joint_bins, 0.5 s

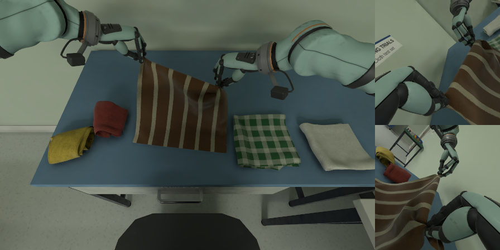R joints 69 68 -52 118 96 -47 15, 498 -87 968, 14 27 -95, 45 84 30, 0, tips 13 30 105, 18 41 105, 5 42 105. L joints 79 71 -59 105 118 -45 -5, 552 123 1001, 15 -28 -95, -45 83 -31, 0, tips 11 -39 103, 17 -36 103, 3 -42 107. Torso joints 195. Base. Head 0 48. Camera 166 0 1299, 52 0 -86, 0 -100 0

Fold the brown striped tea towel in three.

131 116 118 111 112 121 143 0 128 128 128 128 128 128 128 128 128 128 109 120 105 115 128 130 0 128 128 128 128 128 128 128 128 128 128 128 128 128 128 128
